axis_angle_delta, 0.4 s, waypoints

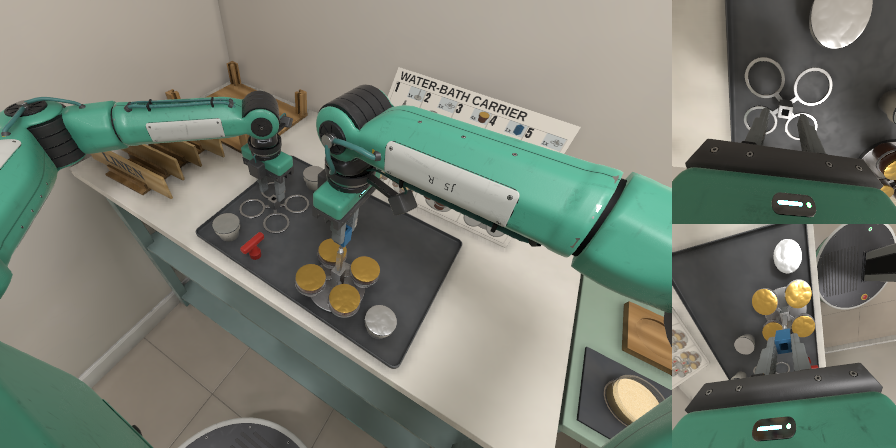R 517 24 201, 1 0 -100, -100 5 -1, 21. L 619 281 60, 0 0 -100, -3 -100 0, 42. Base. Camera 216 -126 628, 55 30 -77, 54 -84 6

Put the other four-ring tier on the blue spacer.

right position: -0.3 0.0 -3.9; rotation: 0.42 0.68 0.61 0.4; gripper: 1.1
left position: 0.1 -0.2 -3.0; rotation: 0.61 -0.61 0.50 0.1
base: 0.0 0.0 0.0
